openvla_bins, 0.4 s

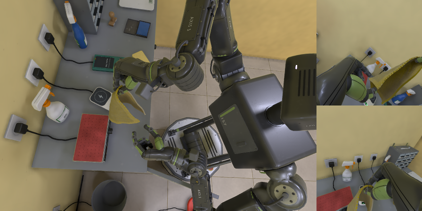R -117 -49 511, -49 48 73, -66 -75 5, 0, tips 14 38 125, 17 52 126, 6 45 63, -10 43 56, -22 42 51. L -62 92 623, -53 -77 36, 85 -46 26, 18, tips 14 -23 124, 15 -70 125, 6 -43 74, -10 -40 66, -21 -39 59. Camera 861, 11 -34 -93

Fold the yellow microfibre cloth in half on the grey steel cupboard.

128 128 128 128 128 128 0 128 128 128 128 128 128 128 128 128 128 128 128 128 128 128 128 128 128 128 128 128 49 128 128 128 128 128 128 128 128 128 128 128 128 128 128 128
